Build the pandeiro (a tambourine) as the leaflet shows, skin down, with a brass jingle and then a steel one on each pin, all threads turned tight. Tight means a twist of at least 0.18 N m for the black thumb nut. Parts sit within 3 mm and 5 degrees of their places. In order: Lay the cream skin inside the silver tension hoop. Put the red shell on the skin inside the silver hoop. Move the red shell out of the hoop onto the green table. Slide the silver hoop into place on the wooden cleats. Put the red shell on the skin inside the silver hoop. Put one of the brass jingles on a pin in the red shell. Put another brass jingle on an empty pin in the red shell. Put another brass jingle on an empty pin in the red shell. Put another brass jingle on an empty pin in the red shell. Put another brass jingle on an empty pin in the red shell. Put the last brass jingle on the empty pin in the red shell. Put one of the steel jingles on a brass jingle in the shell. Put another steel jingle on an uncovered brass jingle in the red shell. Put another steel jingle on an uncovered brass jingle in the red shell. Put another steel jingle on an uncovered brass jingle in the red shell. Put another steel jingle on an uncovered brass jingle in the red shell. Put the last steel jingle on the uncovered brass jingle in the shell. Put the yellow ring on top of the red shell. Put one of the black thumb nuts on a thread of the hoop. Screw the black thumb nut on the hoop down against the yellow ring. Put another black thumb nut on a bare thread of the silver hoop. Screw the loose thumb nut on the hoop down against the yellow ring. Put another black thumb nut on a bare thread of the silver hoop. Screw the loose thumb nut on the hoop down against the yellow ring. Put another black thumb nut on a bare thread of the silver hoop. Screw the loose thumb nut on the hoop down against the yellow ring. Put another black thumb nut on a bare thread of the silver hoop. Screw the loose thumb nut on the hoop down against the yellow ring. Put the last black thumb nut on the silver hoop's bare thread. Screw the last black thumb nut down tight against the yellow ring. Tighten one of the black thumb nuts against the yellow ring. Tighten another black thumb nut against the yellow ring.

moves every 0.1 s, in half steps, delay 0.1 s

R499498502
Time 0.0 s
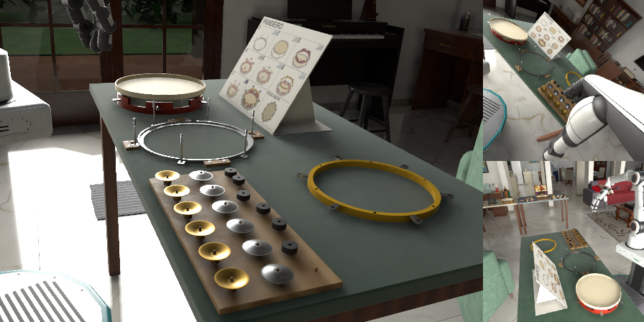C522 R434527414499600501576500565136t521485675i530648677m506649678r482650673l460647646e371446482

B500496500
B498486500
B497471500
B496458500
R505502497 B495449499
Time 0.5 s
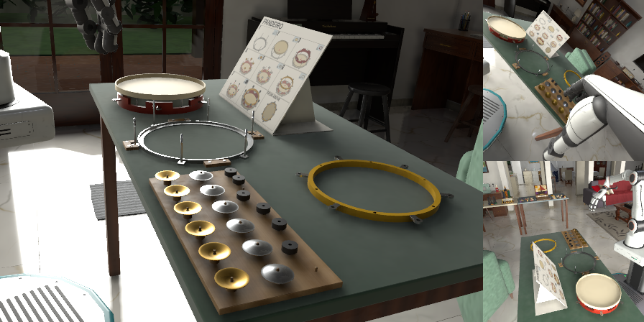C522 R440527404500600500576500565136t521485675i530648677m506649678r482650673l460647646e378446472

B494444499
B493441500
B493443500
B494448500
B496456500
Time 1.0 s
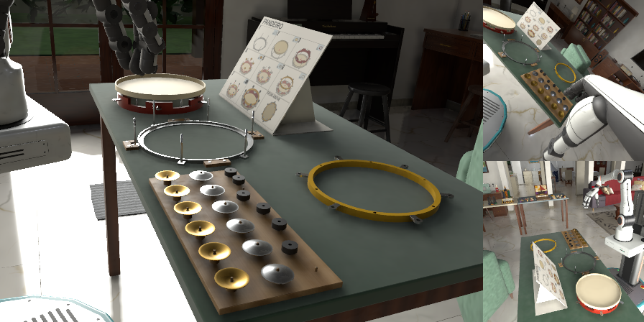C522 R458527378499600501577500564136t521485675i530648677m506649678r482650673l460647646e396446446

B497468500
B498482500
hold
hold
hold
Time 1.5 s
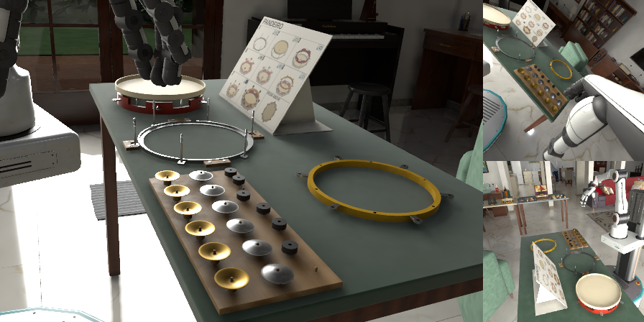C522 R462527371499600501576500564136t521484675i530648677m506649678r482650673l460647646e401446439

hold
hold
hold
hold
hold
Ri499500500m500495500
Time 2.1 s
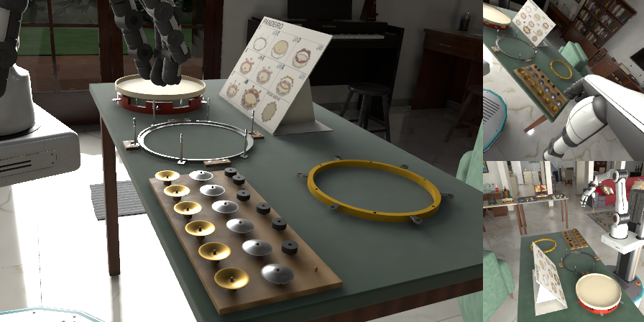C522 R463527371499600501577500564136t521484675i530648677m506649678r482650673l460647646e401446439

Ri496500500m500466495r500478502l501493503
Ri494500500m501428470r500439488l503462509
Ri493500499m502427443r503412448l509419487
Rm503454439r504434425l509417448
Rm502483463r503471442l506451435
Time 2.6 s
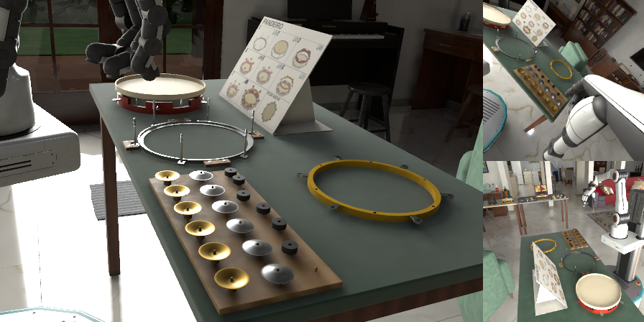C522 R463527370499600501577500564100t521484675i522644678m508567624r485560624l468565633e401446439

Rm501496487l502489457
Rm500498493l500503482
Rm500499494r500500497
Rr500500497l500501496
R503500505r500500497l501500498
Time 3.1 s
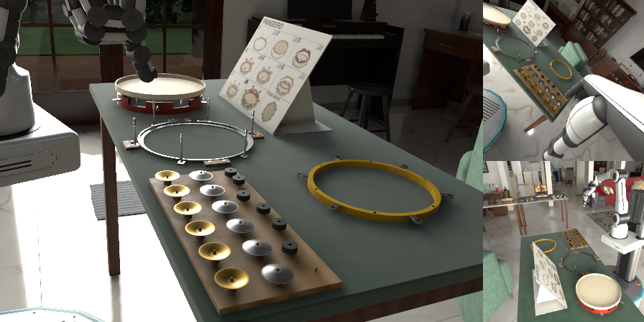C522 R463527371499600501577500564097t521484675i522643678m509562606r486556598l469555586e401446439

R504500508501500503500r500500497
R507502511
R511502512503498503500r500501498
R512502514503498505500
R514504517503500505500r500501499
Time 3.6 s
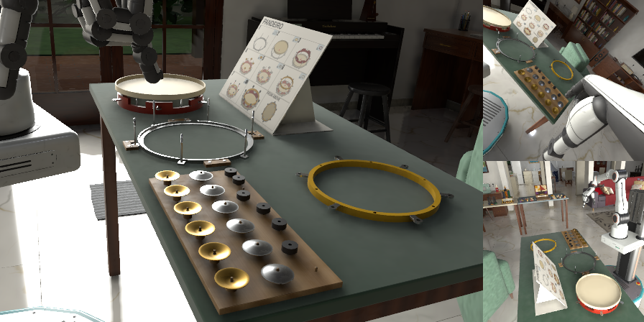C522 R465528373496600503576501565097t521484675i522643678m509562605r486556595l470555585e402446438

R516504522505500506500
R519504525506498506500
R521506527506498508500
R522508530506498508500
R525508533505498510500
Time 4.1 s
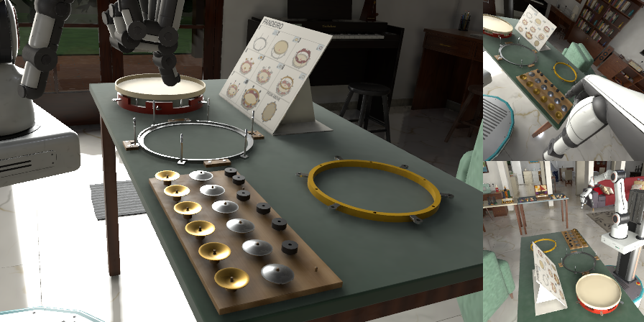C522 R470530380489599508575503566097t521484675i522643678m509562605r486557594l470555585e405447437

R526506537505498510500
R527506540505498512500
R529508542505498512500
R529510547507498513500
R529510549506496514500
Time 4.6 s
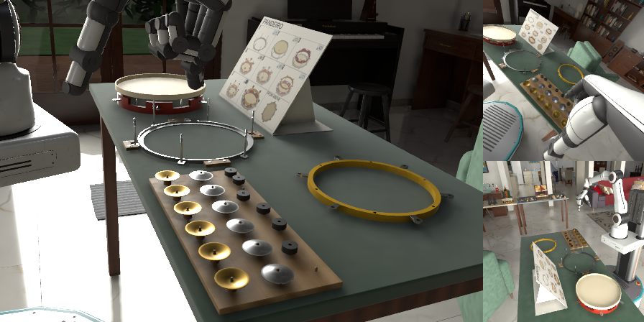C522 R477532391477597512573509568097t521484675i522643678m509562605r486557594l470555585e410448437

R530510553505496516500
R530510558505498516500
R530512559503498518500
R529510561503498518500
R528510563502498520500
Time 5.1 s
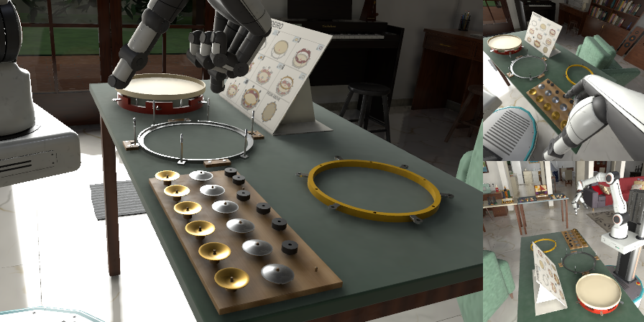C522 R485535406460590515568519571097t521484675i522643678m509562605r486557594l470555585e417450438

R527512569500496521500
R524512570500496521500
R523512574498498520500
R522512578498498520500
R521512582495498522500
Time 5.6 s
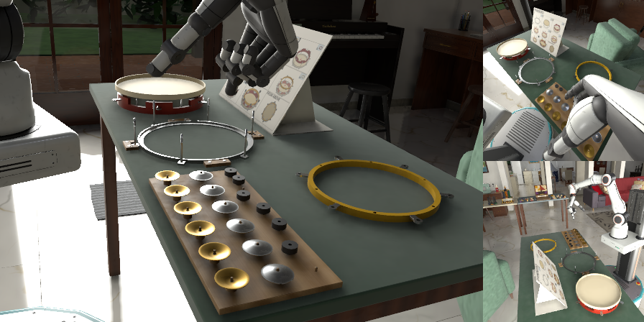C522 R491538426441580512560534572097t521484675i522643678m509562605r486557594l470555585e425452442

R517514581493498521500
R516514584491496522500
R513512588489496522500
R508514588489498522500
R506514590488498519500
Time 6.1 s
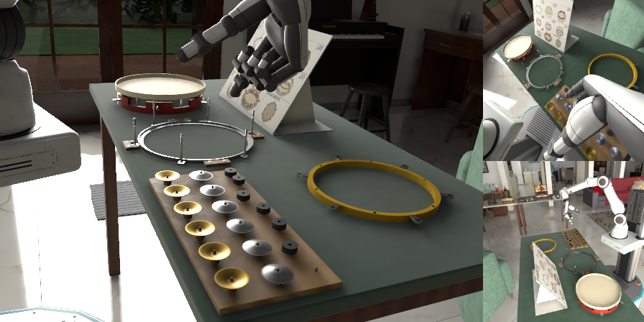C522 R494541449424565502548553570097t521484675i522643678m509562605r486557594l470555585e435455449

R503514591486496519500
R498514596483496520500
R493516596481496519500
R490516593478498516500
R485518594477498514500
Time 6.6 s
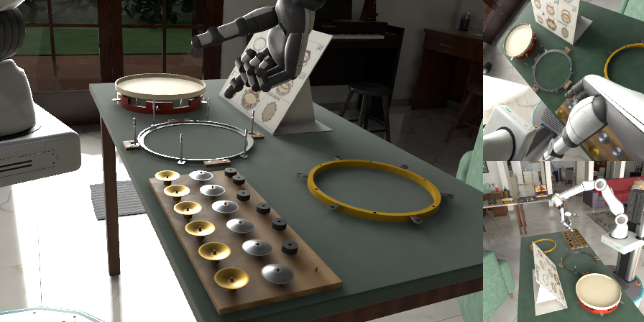C522 R494545474413548489533573560097t521484675i522643678m509562605r486557594l470555585e442459460

R481518595477496512500
R477518595476496511500
R473518594474496509500
R471518594473498506500
R470518589472498504500
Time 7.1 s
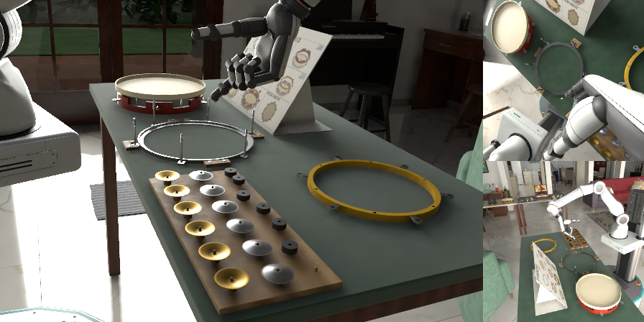C522 R487550499410534475522589540097t521484675i522643678m509562605r486557594l470555585e446463475

R468518589469498499500
R468518589468500494500
R469518587470500489500
R469518585469502484500
R469518585469504480500
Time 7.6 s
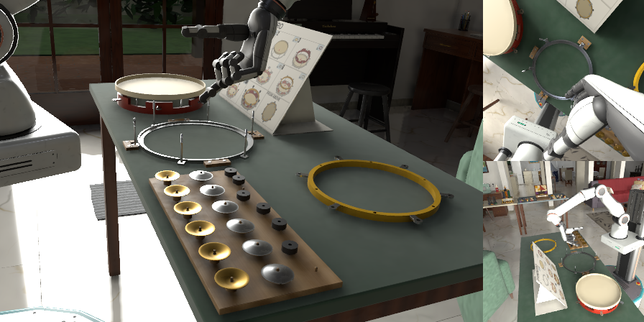C522 R480555523412530464529595511097t521484675i522643678m509562605r486557594l470555585e444466491

R469518585472504477500
R469518585475504473500
R469516585476506469500
R468516584479506466500
R466514584483506466500
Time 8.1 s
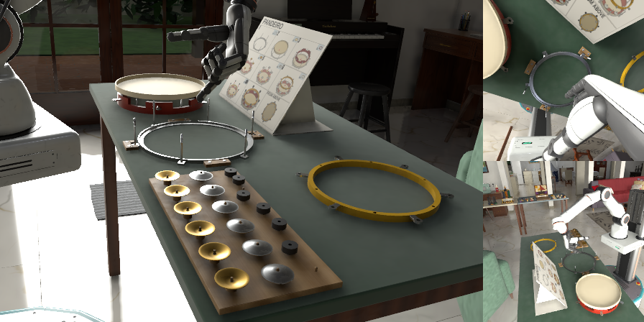C522 R472561547420543458553584485097t521484675i522643678m509562605r486557594l470555585e437469506

R464512581487506467500
R463510579489506467500
R459510579492508466500
R457510577496508465500
R456506574498506466500
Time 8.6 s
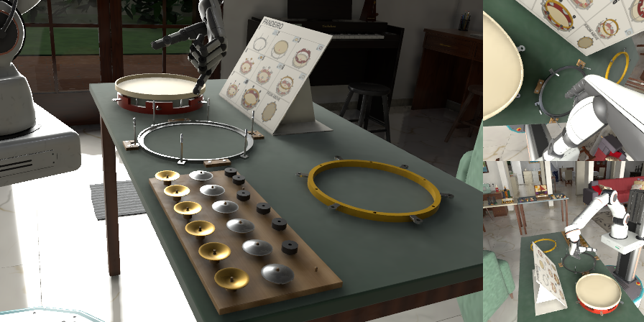C522 R463566570435563457576560474097t521484675i522643678m509562605r486557594l470555585e426472518

R455504572502506467500
R453504569503506470500
R451502569505506470500
R450502566507506471500
R447500563511504472500
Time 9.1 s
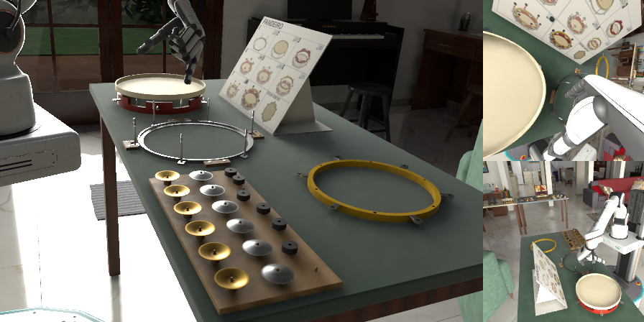C522 R451568590456581462589535470097t521484675i522643678m509562605r486557594l470555585e414475526

R446498559512504474500
R447496555512504476500
R449496551513506479500
R449494549515504479500
R448492547514504481500
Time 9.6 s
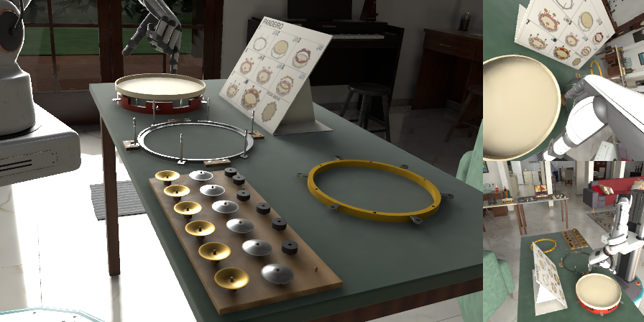C522 R437568607475593473594516469097t521484675i522643678m509562605r486557594l470555585e403476531

R449492543514504483500
R450492539513502485500
R453492536515502486500
R454492532514502488500
R456492526514502490500
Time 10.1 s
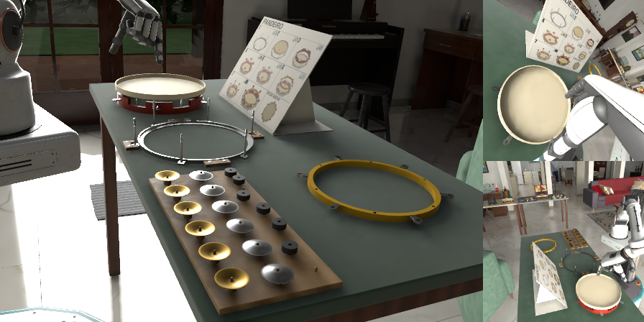C522 R425567619489598485595506468097t521484675i522643678m509562605r486557594l470555585e394478533

R459492525513502492500
R464490522511502491500
R469492520511502493500
R471494514510500495500
R476494511508500496500
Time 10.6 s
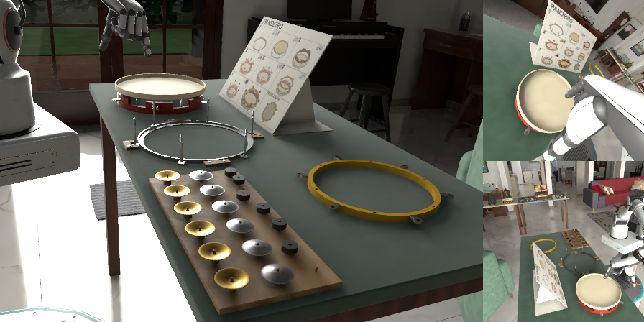C522 R415566626497600496594501467097t521484675i522643678m509562605r486557594l470555585e388479534

R478494510506502495500
R483496507506502495500
R486496504
R491494501
R496496499502500501500
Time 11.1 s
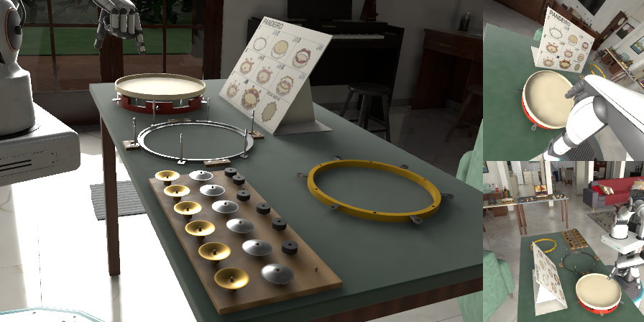C522 R411565629500600499594500466097t521484675i522643678m509562605r486557594l470555585e385480534

hold
hold
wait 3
R499496496
hold
hold
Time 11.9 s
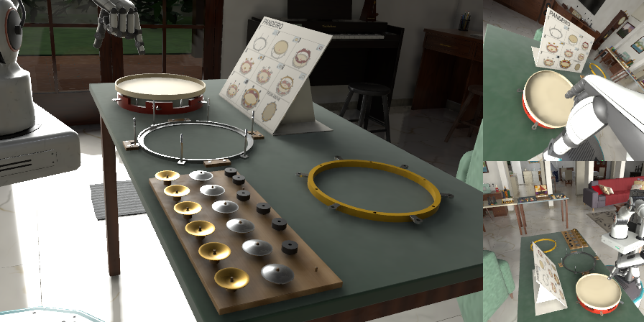C522 R411564629500600500594500466097t521484675i522643678m509562605r486557594l470555585e385479534

hold
R499518496t500503501i500499500
R499542496t500508501i500493500
R501562498t500511501i500491500
R501566498t500512501i500492499
R501562496t500512500i500492499
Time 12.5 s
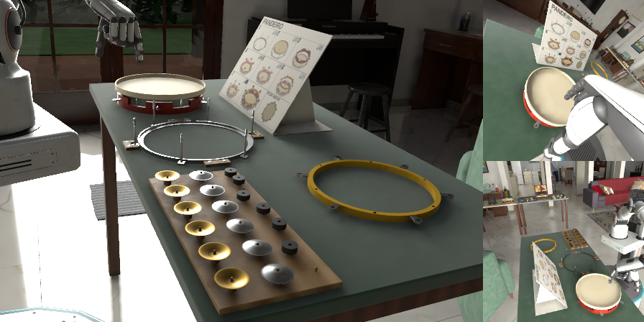C522 R411575629500600499594500466082t522494677i522634679m509562605r486557594l470555585e385483536

R501554496501498498500t500512500i500489500
R499540496t500511500i500488500
R499528497t500511500i500488500
R501512498t500511500i500489496
Rt500510500i500488489
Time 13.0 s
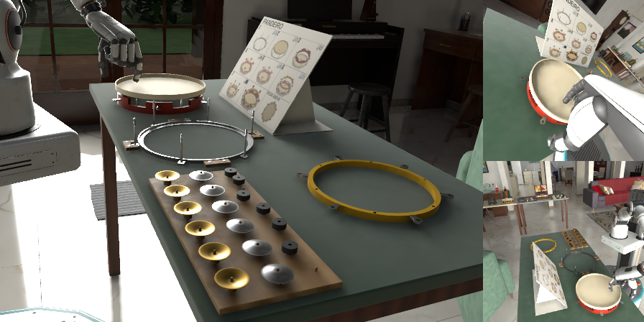C522 R411588629501600499594499467056t522512677i522617678m509562605r486557594l470555585e385486538

Rt500509496i501488481
Rt500509490i502489483
Rt501510482i502490490
Ri501490497
Rt500504489i500494499
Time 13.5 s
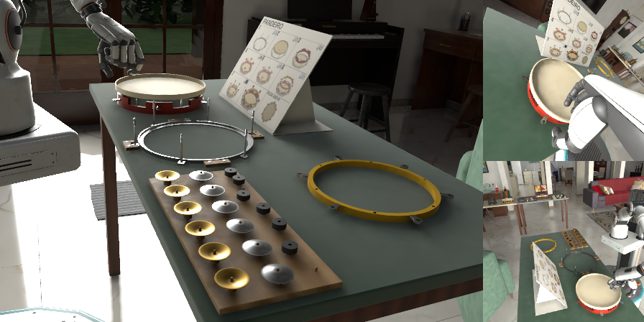C522 R411587629501600500594499467030t523528663i524597657m509562605r486557594l470555585e385486538

Rt501507494i501494500
Rt502511497i501495500
hold
R499500497t501507499
R499504497t500502500
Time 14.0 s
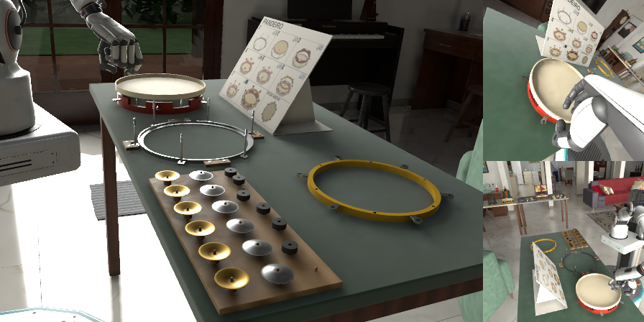C522 R411587629501600500594499467014t525540655i525589657m509561605r486557594l470555585e385486538

R496508499t500501500
R494512498t500502500
R494514500499502502500t500500499i500498499r500500499
R498516499t500504498i500495498m500500497r500501497l500501498
R501516498502500501500t500501499i500498499m500501500r500500499l500500499
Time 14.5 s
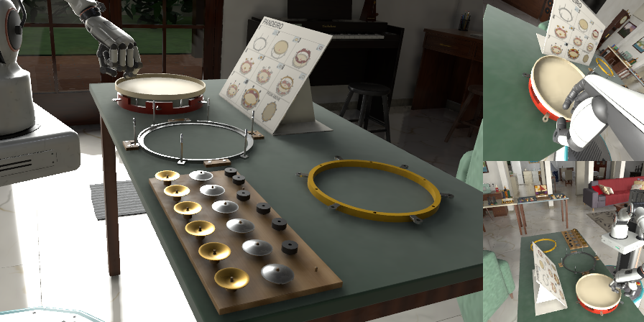C522 R410591629500600499594500466011t525543654i525588656m509561605r486557594l470555585e384489540

R499512496t500502500i500501500m500500501l500500501
R499506497t500500501r500500501
Rl500500501
R501500498
hold
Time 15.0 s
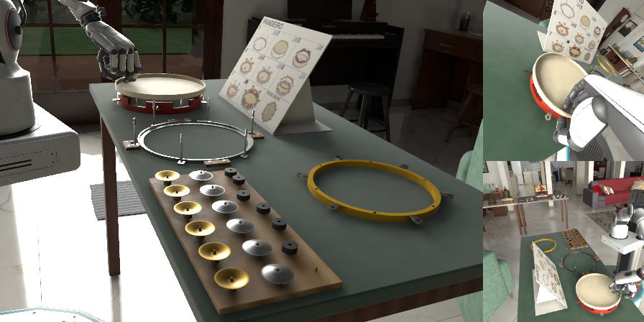C522 R410594629500600500594500466009t525545654i525588656m509561605r486557594l469556585e384489540

hold
Rt500505500i500496500
hold
Rt500505500i500496500
Rt500503500i501495500
hold
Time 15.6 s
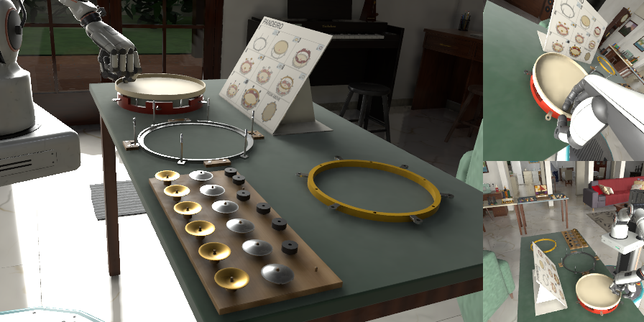C522 R410594629500600500594500466001t525550655i526584656m509561605r486557594l469556585e384489540

Rt499502500i500495500
Rt500503500i500495500
Rt500503500i500495500
Rt500504500i500495500
Rt500504500i501495500
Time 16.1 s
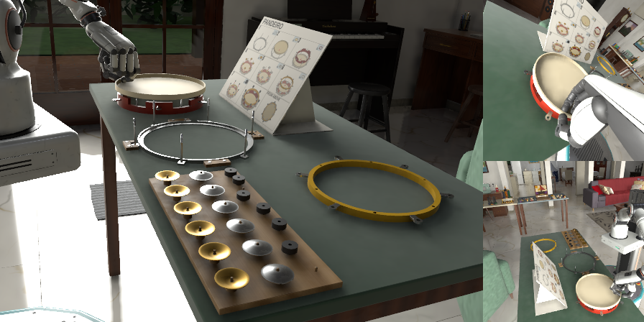C522 R410594629500600500594500466000t524554655i526577657m509561605r486557594l469556585e384489540

Rt500504500
Rt500502498i500497498
Rt501508495i501492494m500501497r500501497l501500497
Rt502514491i503486490m500500495r500500496l501501496
Rt502516491i503485490r500500496
Ri503485491m500500495r500500496l501501496
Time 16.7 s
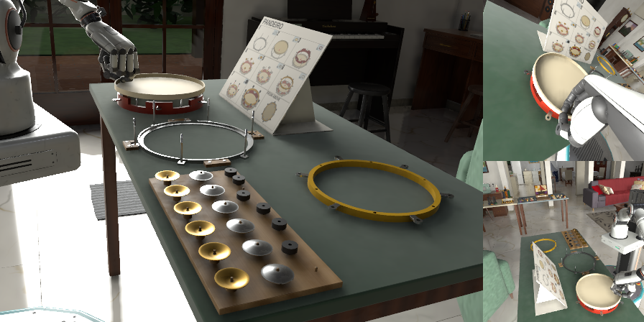C522 R410594629500600500594500467000t525556654i527575656m509562601r486557590l470556582e384489540

Rm500500496r500500496
Rt502515492m500500496r500501496l501501497
Rm500500496r500501496l500501497
R499496497499500497500m500500496r500501496l500501497
R499492497497500495500m500500496r499501496l500501497
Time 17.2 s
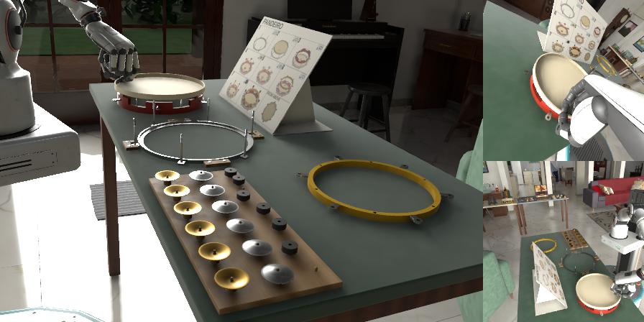C522 R410594629500600500594499466000t525556653i528575656m509562595r486558585l470558577e384490540

R498488499499500491500i502485491m500501496r499501496l500501497
R499484497497500489500
R496480499496500486500m500502498r500502498l500501498
R496474499496500486500
R499476497495500490500
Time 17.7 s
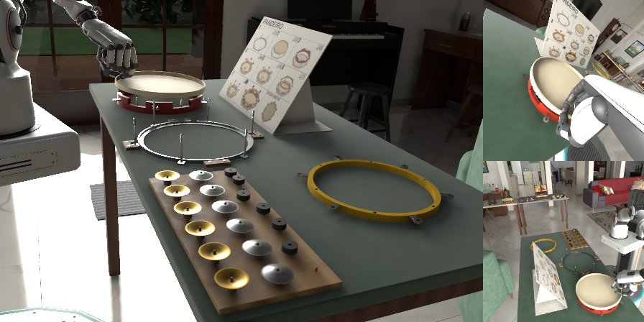C522 R410590629510599496594489467000t524557653i526575656m509563590r486560580l469559573e381492541

R501486498497500495500
R501496498
hold
hold
R502482494501500498500
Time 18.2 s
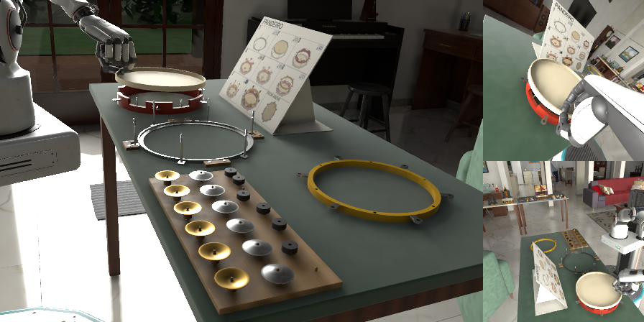C522 R410588629513599495593486467000t524557653i526575656m509564590r486560580l469560572e380493542

R504466487
R513458466501502498500
R524462443500504500500
R534476425500506500500
R539490414501506498500
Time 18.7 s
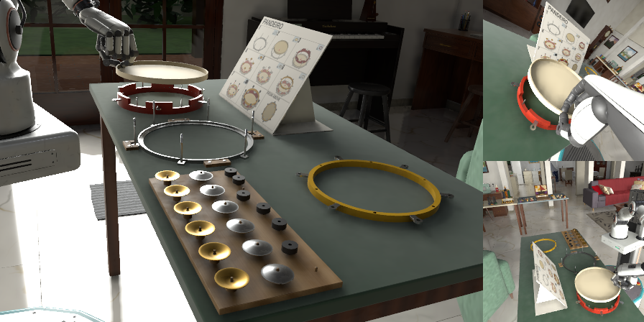C522 R414580620513599495593486465000t524557653i526575656m509564590r486560580l469560572e383479533

R539498407501506498500
R542498406501508498500
R541496408498508499500
R541496410498508499500
R541498410499508497500
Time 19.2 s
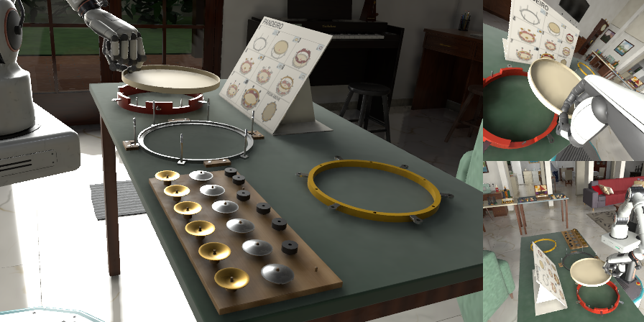C522 R425580596513599496591487460000t524557653i526575656m509564590r486560580l469560572e388463518

R541498408499508497500
R541496408499508497500
R541496408499508497500
R541498410499508497500
R541498410498506499500
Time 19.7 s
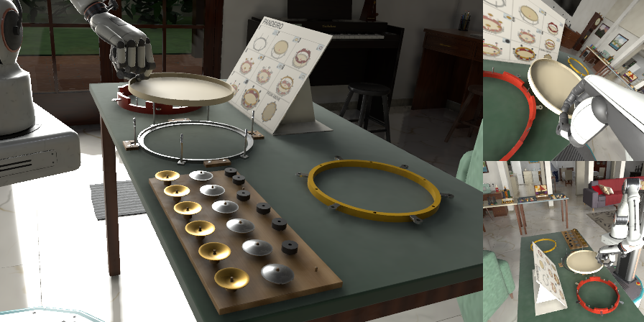C522 R436580571513599496587487453000t524557653i526575656m509564590r486560580l469560572e393453504

R541500410498506499500
R540508412t504515492m500500499r499501499
R532532432499502497500
R521556452
R512566474
